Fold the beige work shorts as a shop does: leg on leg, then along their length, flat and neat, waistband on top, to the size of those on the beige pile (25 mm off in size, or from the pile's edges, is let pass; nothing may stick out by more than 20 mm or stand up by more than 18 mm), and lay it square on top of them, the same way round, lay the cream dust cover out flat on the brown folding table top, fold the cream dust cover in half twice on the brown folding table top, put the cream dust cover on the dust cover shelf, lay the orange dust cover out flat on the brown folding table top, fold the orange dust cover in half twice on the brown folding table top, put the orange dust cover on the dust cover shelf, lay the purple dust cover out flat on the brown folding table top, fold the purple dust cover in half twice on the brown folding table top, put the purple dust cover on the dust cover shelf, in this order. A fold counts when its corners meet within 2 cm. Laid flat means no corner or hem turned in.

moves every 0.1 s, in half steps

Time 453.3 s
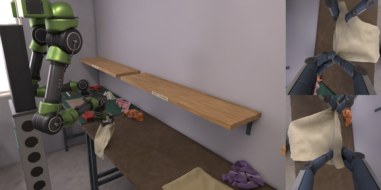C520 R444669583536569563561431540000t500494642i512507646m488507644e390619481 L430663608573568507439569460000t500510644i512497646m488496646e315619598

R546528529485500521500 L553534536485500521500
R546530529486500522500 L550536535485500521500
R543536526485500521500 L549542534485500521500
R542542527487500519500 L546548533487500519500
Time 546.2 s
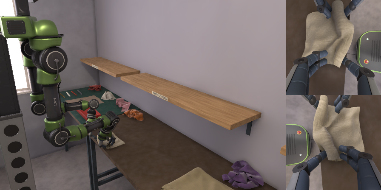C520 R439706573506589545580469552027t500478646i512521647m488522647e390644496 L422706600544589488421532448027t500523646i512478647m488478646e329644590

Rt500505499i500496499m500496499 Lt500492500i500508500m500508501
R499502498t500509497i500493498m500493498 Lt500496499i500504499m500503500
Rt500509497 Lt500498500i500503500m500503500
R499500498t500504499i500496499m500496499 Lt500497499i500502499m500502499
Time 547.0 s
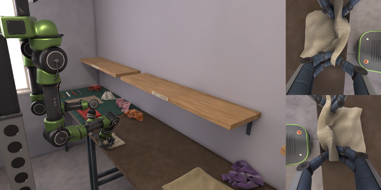C520 R439707573506589545580469552010t500486644i512513645m488513645e390644496 L422706600544589488421532448001t500508644i512490646m488491645e329644590

L497500500i500504499m500503499
R496498498 L496500498
Lt500497499i500503499m500502499
Lt500498499
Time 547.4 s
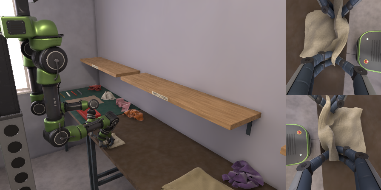C520 R439707573506589545580469552010t500486644i512513645m488513645e390644496 L422706600544589488421532448000t500508644i512491646m488491645e329644590

Lt500498500m500501500
Lt500499500i500502499
R498500497 L498500497
Li500501500m500501500
Lt500500501m500499500
Li500500501
Lt500501500
Lm500500501
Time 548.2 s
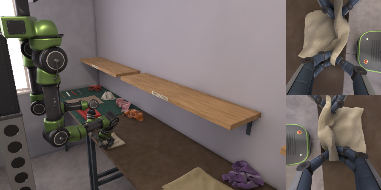C520 R439707573506589545580469552010t500486644i512513645m488513645e389644495 L422706599544589488421532448003t500510645i512490647m488490646e329644590

hold
hold
Lt500500501
R497498500
hold
hold
Lt500499500
Li500501500
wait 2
Rt500503499i500498500m500498500 Lt500496499i500504499m500503499
Lt500491496i500507497m500507497
Rt500503499 Lt500486493i500511495m500511495
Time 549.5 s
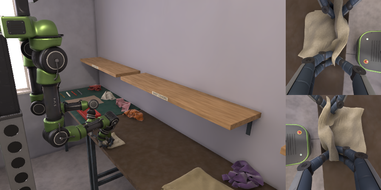C520 R438707573506589545580469552007t500488643i512512645m488513645e389644495 L422706599544589488421532448000t500508645i512491647m488492646e329644590

Rt500503499i500498499m500498499 Lt500486493i500512495m500511496
Lm500511496
Lm500510496
R495496496504500495500i500498500m500498500 L496496498504500495500
R491490494509500486500 L491490494509500486500
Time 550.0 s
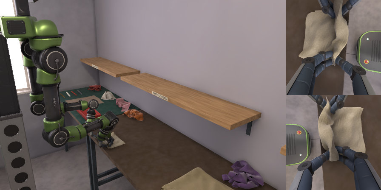C520 R438706573507589546579467551006t500489643i512511645m488512645e389644495 L422706599545589489421533448000t500508645i512491647m488493646e328644590

R486484491515500477500 L486484491515500477500
R483480490519500472500t500502500 L482480489519500472500
R482478489519500469500 L482478489522500469500
R481478491521500468500t500502500m500498500 L483478487521500468500
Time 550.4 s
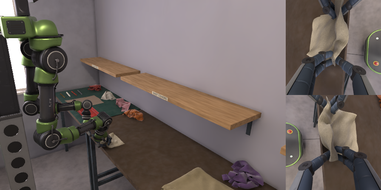C520 R436704572520582554573451548004t500490643i512510645m488511645e382642487 L419703598558582497428550452000t500507645i512491647m488493646e318643587

R483478490521500468500i500497499 L485478489521500468500
R483478490522500469500t500502499m500497499 L486478488521500468500
R486482491518500474500 L487482489517500473500
R491488494513500483500t500503499i500497499m500497499 L490488493
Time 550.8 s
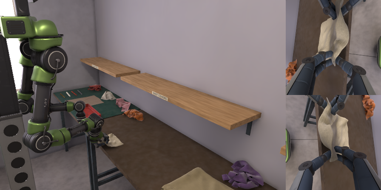C520 R434700571532572562564436542002t500491643i512510645m488510645e375640477 L418700596570571505437565458000t500507645i512491647m488493646e306640586

R495494496t500502500 L495492496506500491500
hold
R500498500
Rt500503499
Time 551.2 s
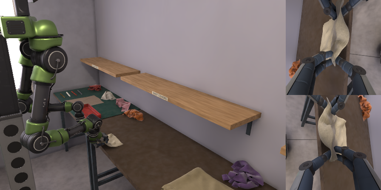C520 R434700570533570563563434540002t500491644i512509645m488510646e374639475 L418699596572569506438567459000t500507645i512491647m488493646e304639586

hold
hold
R500488500504500495500 L498488501504500495500
R503474500506500488500 L501474502507500490500
R503462500510500483500 L502462503509500486500
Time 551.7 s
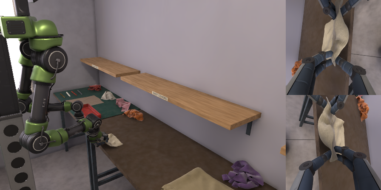C520 R434698571536568564561431539002t500491644i512509645m488510646e374638474 L418697597574567508440570461000t500507645i512491647m488493646e303639586

R504456499511500482500 L502456503511500482500
R506454501513500481500 L502454503511500482500
R506452501513500481500 L504454505513500481500
R504454502513500481500 L505454504513500481500
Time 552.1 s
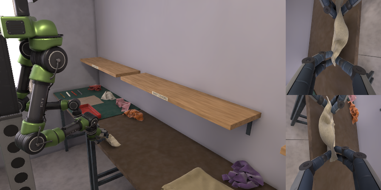C520 R435690571542559569553423534002t500491644i512509645m488510646e372637469 L419690597580559512448578465000t500507645i512491647m488493646e298637587

R506452501513500481500 L504454505513500481500
R508450504511500482500 L506450505513500481500
R512446506511500482500 L509446509513500481500
R515444507513500481500 L511444509511500482500
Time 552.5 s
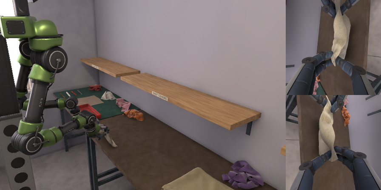C520 R437682572548550572545416529002t500491644i512509645m488510646e370635466 L420682598585550516456585471000t500507645i512491647m488493646e294636588

R516442508513500481500 L514442512513500481500
R516442508513500481500 L515442511513500481500
R517442510513500481500 L515442511513500481500
R514442509513500481500 L513442511511500482500
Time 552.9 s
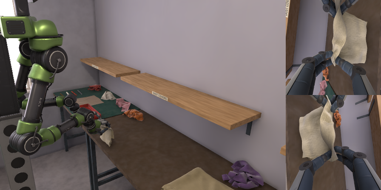C520 R440673573552540575536410523002t500491644i512509645m488510646e369634464 L422672600590540518465591477000t500507644i512491647m488493646e292635588

R514444509513500481500 L513442511511500482500
R510456507 L509456509509500486500
L506472505
hold
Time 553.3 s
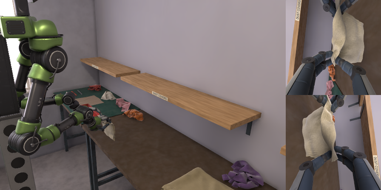C520 R441667574555533577530406519002t500491644i512509645m488510646e369633463 L424666602592532520471594481000t500507644i512491647m488493646e291635588

hold
R500498500
hold
hold
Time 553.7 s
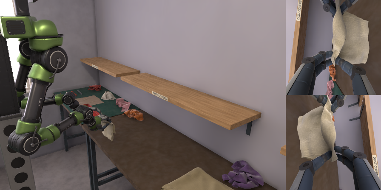C520 R442666574555533577529406519002t500491644i512509645m488510646e369633462 L424666602593532520472594482000t500507644i512491647m488493646e291634588

hold
hold
L500502500
hold
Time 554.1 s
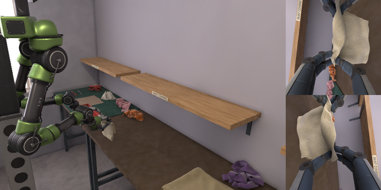C520 R442666574555533577529406519002t500491644i512509645m488510646e369633462 L424666602593532520472594482000t500507644i512491647m488493646e291634588

hold
hold
hold
hold
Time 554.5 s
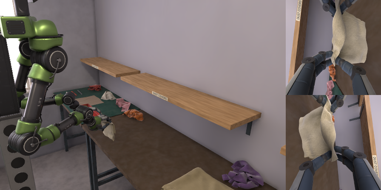C520 R442666574555533577529406519002t500491644i512509645m488510646e369633462 L424666602593532520472594482000t500507644i512491647m488493646e291635588

hold
hold
hold
hold
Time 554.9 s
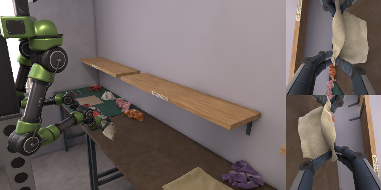C520 R442666574555533577529406519002t500491644i512509645m488510646e369633462 L424666602593532520472594482000t500507644i512491647m488493646e291635588

hold
hold
hold
hold
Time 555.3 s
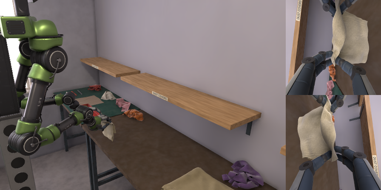C520 R442666574555533577529406519002t500491644i512509645m488510646e369633462 L424666602593532520472594482000t500507644i512491647m488493646e291635588

hold
L500498500
R500492500e500492500 L500492500e500492500
R500480500e500478500 L500478500e500480500
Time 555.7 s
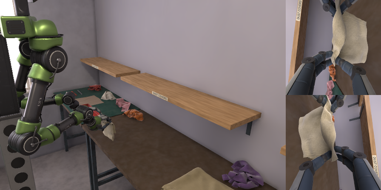C520 R442666574555533577529406519002t500491644i512509645m488510646e369633462 L424665602593532520472594482000t500507644i512491647m488493646e291634588

R500462500e500462500 L500462500e499462498
R500448500e500450500 L500446500e499450498
R499434498e500444500 L500434500e500444500
R499430498e500442500 L500430500e500442500
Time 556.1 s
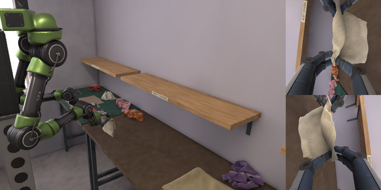C520 R442657574555533577529406519002t500491644i512509645m488510646e369627463 L424657602593532520472594482000t500507644i512491647m488493646e291628588

R500434500e500442500 L500434500e500442500
R500438500e500442500 L498440501e500442500
R500440500e500442500 L498442501e499442498
R500442500e499442498 L498444501e497442500
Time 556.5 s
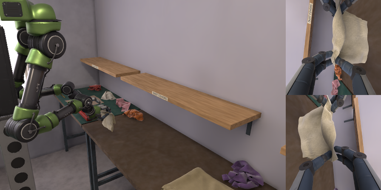C520 R442648574555533577529406519002t500491644i512509645m488510646e369617463 L424647602593532520472594482000t500507644i512491647m488493646e291619588

R500442500e500442497 L499444498e498442501
R500442500e500442497 L499442498e498442501
R500440500e500442497 L500440500e500442500
R500442500e499442498 L500442500e500442500
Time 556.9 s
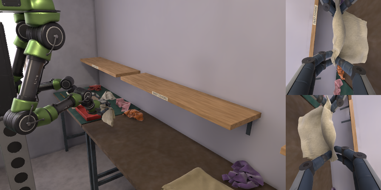C520 R442638574555533577529406519002t500491644i512509645m488510646e369608463 L424638602593532520472594482000t500507644i512491647m488493646e291610588

R499442498e499442498 L500442500e500442500
R499446498e499442498 L500446500e500442500
R499452498e500442497 L500452500e498442501
R500466500e502452499 L500466500e498452501
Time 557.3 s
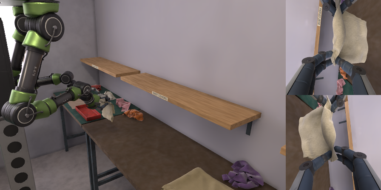C520 R442630574555533577529406519002t500491644i512509645m488510646e369599462 L424630602593532520472594482000t500507644i512491647m488493646e291601588

hold
R500492500
hold
hold
hold
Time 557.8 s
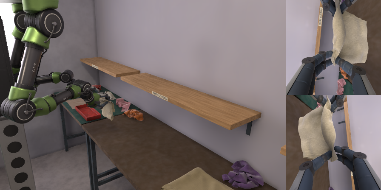C520 R442629574555533577529406519002t500491644i512509645m488510646e369596463 L424628602593532520472594482000t500507644i512491647m488493646e291597588

B507499500
B520498500
B534496500
B543495500
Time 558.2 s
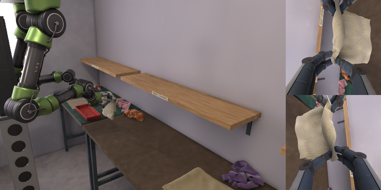C520 R446628577555532577529406518002t500491644i512509645m488510646e376596466 L429628604593531520472594482000t500507644i512491647m488493646e298597591

B545495500
B538496499
B524497499
hold
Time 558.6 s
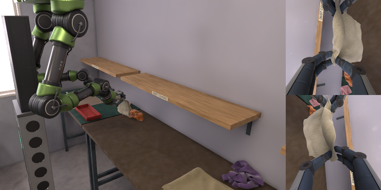C520 R466630586555533577530407519002t500491644i512509645m488510646e390596473 L448629614592533520471594481000t500507644i512491647m488493646e313597599

hold
L480492490500500497500
L496498498
hold
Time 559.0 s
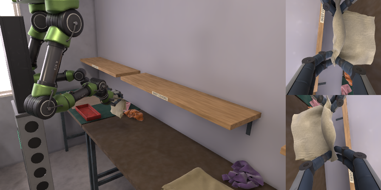C520 R460628583555532577529406518002t500491644i512509645m488510646e389595473 L443628611593531520472594482000t500507644i512491647m488493646e312597599

hold
hold
hold
hold
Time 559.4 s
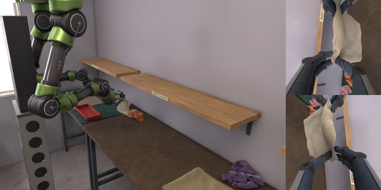C520 R464629585555533577530406519002t500491644i512509645m488510646e390596473 L446629613593532520472594481000t500507644i512491647m488493646e312597599

hold
hold
hold
hold
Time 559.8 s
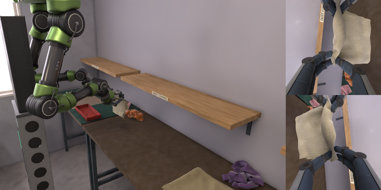C520 R462629584555532577529406519002t500491644i512509645m488510646e390596473 L445628612593531520472594481000t500507644i512491647m488493646e312597599

hold
R511478512502500496500 L511478512502500496500
R520454520504500492500 L520454520505500494500
R527436530506500491500 L526434528506500491500
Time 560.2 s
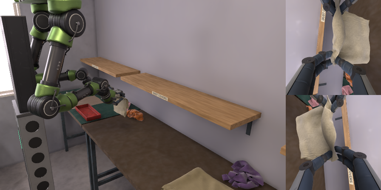C520 R464626586555531577528406518002t500491644i512509645m488510646e391596474 L446626613593530520473595482000t500507644i512491647m488493646e313597598

R531428532507500490500 L531428532506500491500
R535426534507500490500 L532428534506500491500
R535424534506500488500 L535426534507500490500
R535424534506500488500 L533426533507500490500
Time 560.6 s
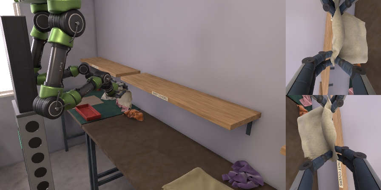C520 R469615591557525578523404515002t500491644i512509645m488510646e394599480 L451614618595525521478596485000t500507644i512491647m488493646e319599596

R535426534507500490500 L533426533507500490500
R539434533505500494500 L538432532
R543442533502500499500 L543440533502500499500
R548448532498500501500 L549448534500498503500
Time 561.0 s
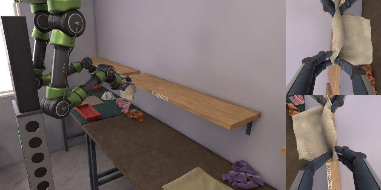C520 R475604597558521579519403512002t500491644i512509645m488510646e399602488 L457604624596520521482598488000t500507644i512491647m488493646e328602596

R551450532496500505500 L552452534496498505500
R552452534 L552454534496500505500
R552452534496500505500 L550452535496500505500
R551452532496500505500 L550452535496500505500
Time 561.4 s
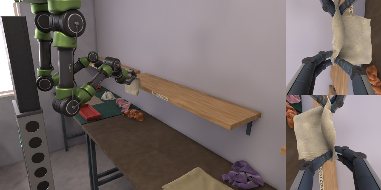C520 R483597602557524579521403514002t500491644i512509645m488510646e407605501 L466597629595523521479597486000t500507644i512491647m488493646e342605598

R547452530496500505500 L547454530496500505500
R532464521 L534466523
hold
L505490504
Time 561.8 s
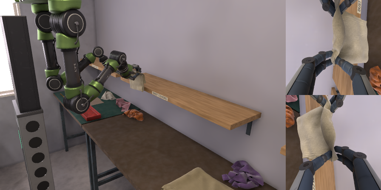C520 R490591606556526578523404515002t500491644i512509645m488510646e414606510 L472591634594526521477596485000t500507644i512491647m488493646e354606602

hold
hold
R497498500
hold
